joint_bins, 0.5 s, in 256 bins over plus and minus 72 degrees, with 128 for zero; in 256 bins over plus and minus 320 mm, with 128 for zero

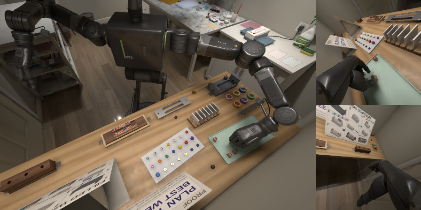R joints 57 114 -34 131 98 -64 29, 317 -398 242, 0 0 -100, 100 0 0, 96, tips 15 -12 123, 21 106 124, 4 106 125, -13 107 122, -28 104 102. L joints 102 81 -115 64 139 -75 -93, 403 543 50, 2 -4 -100, -41 91 -4, 10, tips 15 -29 125, 15 -65 125, 7 -44 74, -10 -41 66, -22 -39 59. Torso joints 277. Base. Camera 721 218 694, -58 -9 -81, -15 99 0

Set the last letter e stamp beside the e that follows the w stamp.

128 128 128 128 128 128 128 255 128 128 128 128 128 128 128 128 128 128 128 128 128 128 128 123 127 128 127 130 132 126 27 128 128 128 128 128 128 128 128 128 128 128 128 128 128 128 128 128 128 128
